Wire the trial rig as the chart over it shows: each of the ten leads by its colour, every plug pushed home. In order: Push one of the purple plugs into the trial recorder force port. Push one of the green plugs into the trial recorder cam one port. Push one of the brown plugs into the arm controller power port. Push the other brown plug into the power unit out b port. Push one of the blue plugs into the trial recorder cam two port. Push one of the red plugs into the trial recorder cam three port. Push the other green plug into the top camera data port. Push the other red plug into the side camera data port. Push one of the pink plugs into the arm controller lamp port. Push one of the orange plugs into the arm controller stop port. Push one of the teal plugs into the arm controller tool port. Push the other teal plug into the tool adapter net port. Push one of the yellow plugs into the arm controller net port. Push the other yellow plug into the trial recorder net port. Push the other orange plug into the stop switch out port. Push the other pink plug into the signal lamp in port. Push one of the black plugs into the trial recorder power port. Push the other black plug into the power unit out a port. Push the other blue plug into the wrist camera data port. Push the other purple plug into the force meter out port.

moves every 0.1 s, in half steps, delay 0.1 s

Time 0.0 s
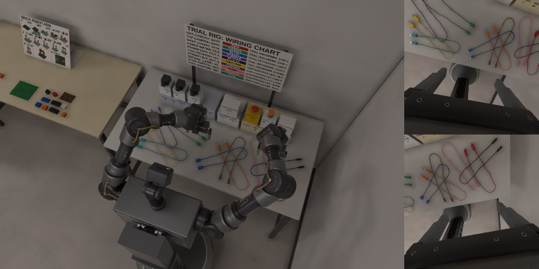C561 R580872419500600500594500466110e570796355 L489872451500600500594500466110e426792423

hold
R500496500 L500496500
R500488500e500490500 L500488500e500490500
R498478499e500478500 L498478499e499478502
R498468499e502466501 L498468499e499466502
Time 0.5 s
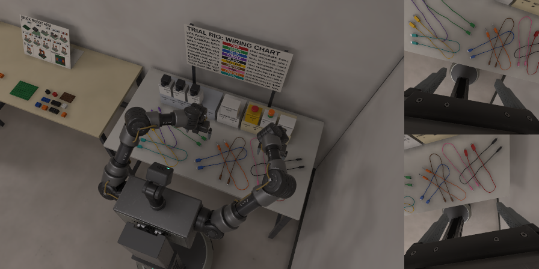C561 R580870419500600500594500466110e570795355 L489870451500600500594500466110e426792423

R498458499e500458500 L498458499e500458500
R500448500e496452500 L500448500e500452496
R500446500e496452500 L500446500e501452494
R500448500e496452500 L500448500e500454496
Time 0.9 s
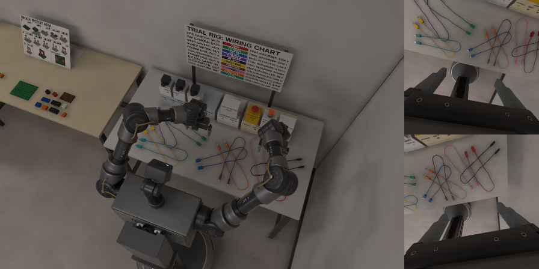C561 R580861419500600500594500466110e570787355 L489861451500600500594500466110e426783423

R500456500e500456500 L500456500e500456500
R500458500e502456501 L500458500e499456502
R500454500e500454500 L500454500e500454500
R500454500e500456500 L500456500e500456500
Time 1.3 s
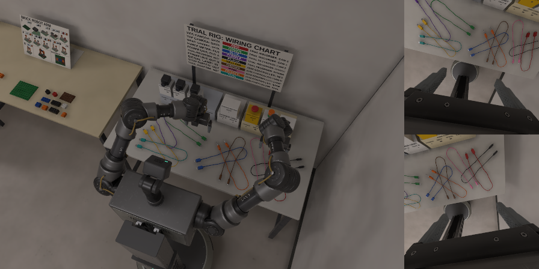C561 R580850419500600500594500466110e569775355 L489850451500600500594500466110e426772422

R498454499e500456500 L498454499e500456500
R498458499e502458501 L498458499e499458502
R500456500e500456500 L500456500e500456500
R500456500e500456500 L500458500e500456500
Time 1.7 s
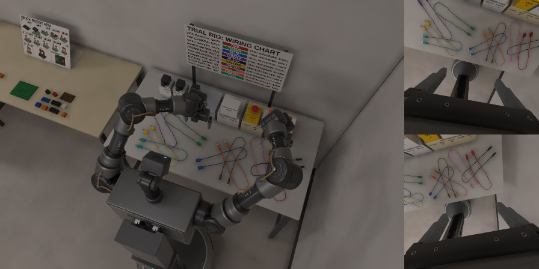C561 R580842418500600500594500466110e569768355 L489842451500600500594500466110e426765422

R500456500e500456500 L500456500e500456500
R500458500e500456500 L500456500e500456500
R500456500e500456500 L500456500e500456500
R498456499e500456500 L498456499e500456500
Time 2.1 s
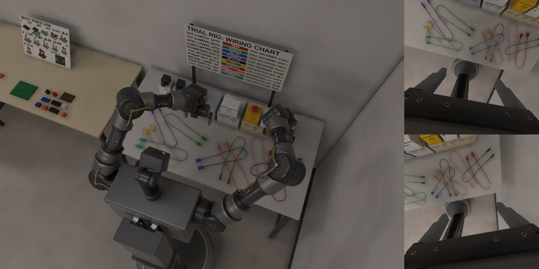C561 R580832419500600500594500466110e569757355 L489832451500600500594500466110e426753422

R498456499e500458500 L498456499e500456500
R500458500e500458500 L500458500e499456502
R500460500e502458501 L500460500e499458502
R500464500e504460500 L500464500e500460504
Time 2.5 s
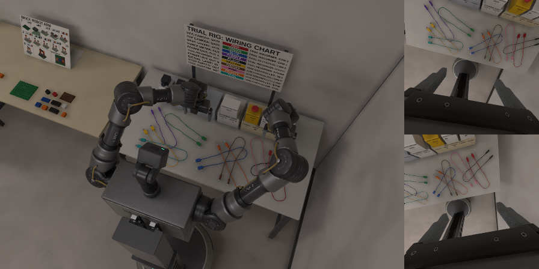C561 R580824419500600500594500466110e569750355 L489825450500600500594500466110e426747422

R500472500e506468501 L499472502e499466506
R500486500e504482500 L499486502e500480504
hold
R497498501
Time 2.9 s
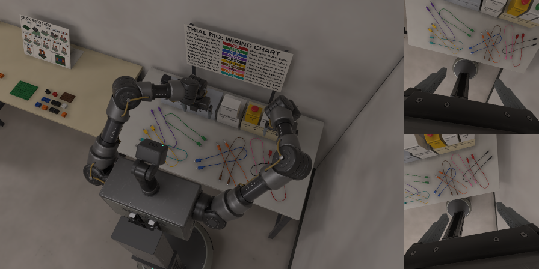C561 R580820418500600500594500466110e570744355 L489820451500600500594500466110e426740423

hold
hold
hold
B500500495
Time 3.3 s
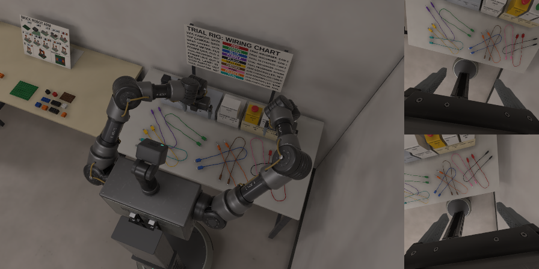C561 R580820419500600500594500466110e570744355 L489820451500600500594500466110e426740423

B500500482
R503500499 L501500498 B500500465
R506500494 L505498496 B500500450
L507498492 B500500440
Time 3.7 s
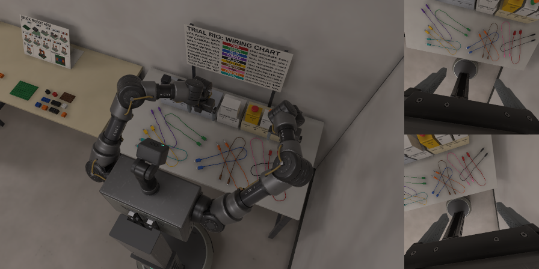C561 R586820406500600500590500457110e571744343 L499820446500600500590500457110e435740424

R505500491 L507498492 B500500439
B500500445
B500500456
B500500472
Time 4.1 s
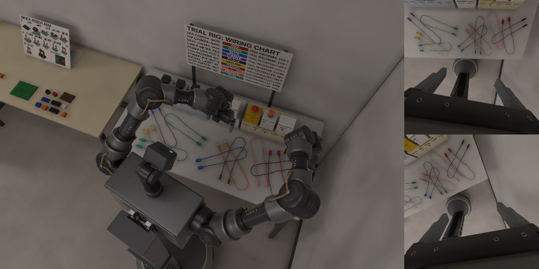C561 R597820379500600501582500442110e570744321 L518820433500600500582500442110e449740424

R492498510 L492500507 B502500490
L493500508 B511500500
R500500509 B525500502
B539500500
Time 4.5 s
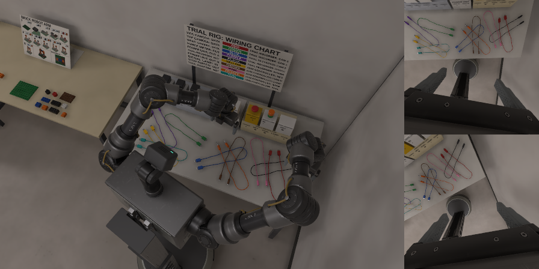C561 R598819378501600501581500441110e571744320 L520819434500600501581500441110e452740426

B549500500
B554500500
B553500500
B547500500
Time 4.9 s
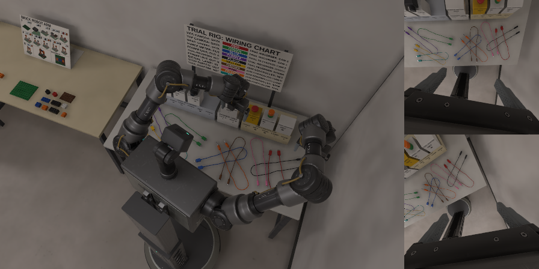C561 R613820398500600500581500441110e583744336 L534820454500600500581500441110e464740442

B537500500
R488492489 B522500500
B509500503
B501500514
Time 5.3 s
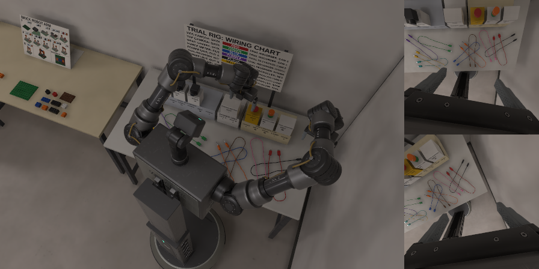C561 R621820410500600500581500441110e592744350 L542820465500600499581500441110e473740455

B499500531
R496498503 L495498502 B500500547
R497500514 B500500557
L496504516 B500500560
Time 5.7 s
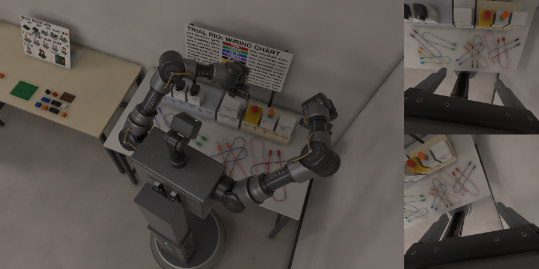C561 R613820427500600501588500452110e594744367 L529820472500600500588500452110e462740456

B500500555
B500500542
B500500524
R505498487 L505496487
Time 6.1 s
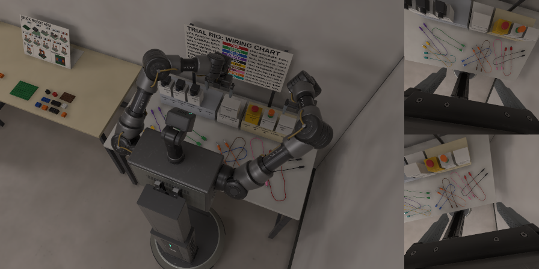C561 R604820447500600500593500463110e593744382 L514820482500600500593500463110e452740455

R508502490
L509502500
hold
hold
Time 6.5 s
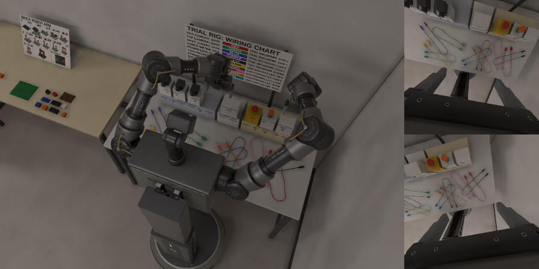C561 R605820446500600500593500463110e593744383 L515820480500600500593500464110e451740455

hold
hold
L500498496
hold
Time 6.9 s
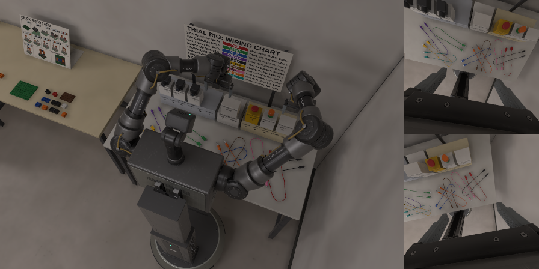C561 R604820446500600500593500463110e593744383 L514820481500600500593500464110e451740455

hold
hold
hold
L497502501500498500500
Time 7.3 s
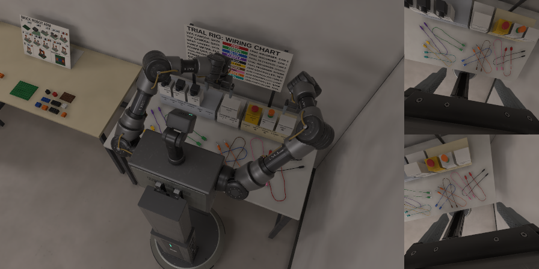C561 R605820446500600500593500463110e593744383 L515820481500600500593500464110e451740455

L498504499498494499500
L500510500496490498500
L500514500496486498500
L501520503495482497500
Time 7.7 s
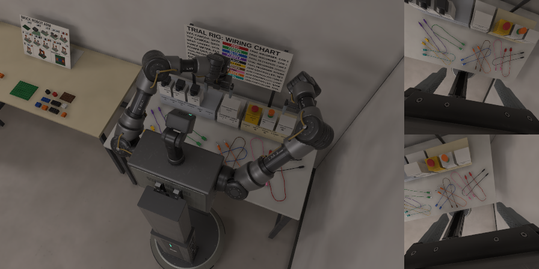C561 R604820446500600500593500463110e593744383 L514821480501600498595499469110e451741456

L499524502493476496500
L497528501491472495500
L496530503491468495500
L499534502489462494500
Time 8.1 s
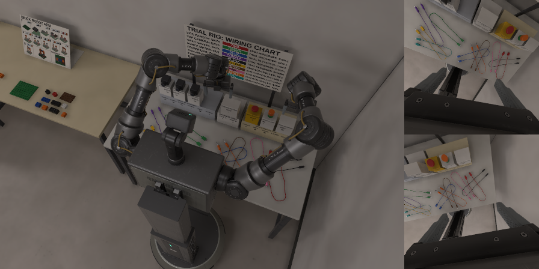C561 R604820446500600500593500463110e593744383 L514827481504600494599495486110e449744462

L499538502489458496500
L497542501486454497500
L497544501484450496500e473538549
L495546502483446498500
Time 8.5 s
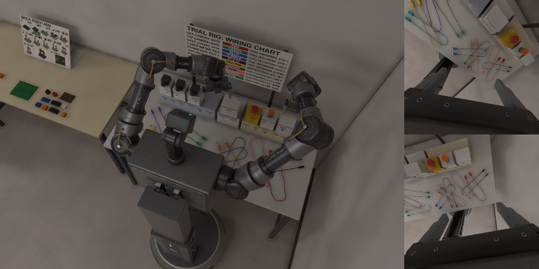C561 R604820446500600500593500463110e593744383 L514836481510598486597493522110e443753475

L493546501481442497500
L491548500479438497500
L491550500477432501500
L490552501474430502500
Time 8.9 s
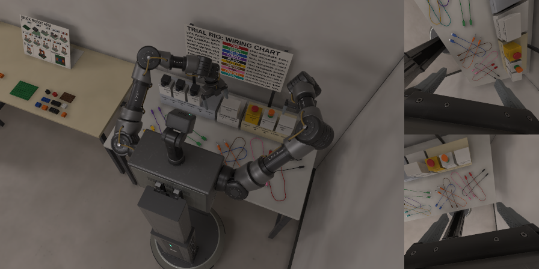C561 R604820446500600500593500463110e593744383 L513845481518596479581497558110e438761483

L489552503473428504500
L486554504470424504500e451582553
L482554504469420506500e446588548
L479554505468418508500e443590542
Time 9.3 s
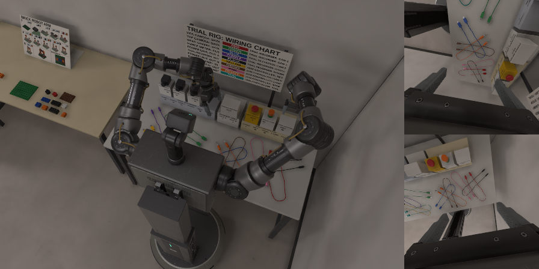C561 R604820446500600500593500463110e593744383 L510857482530591472534517593110e427780497

L476556507466416509500e443586533
L473556508463412509500e436592529
L470556509462412511500e436592522
L465558510459410512500e431594515
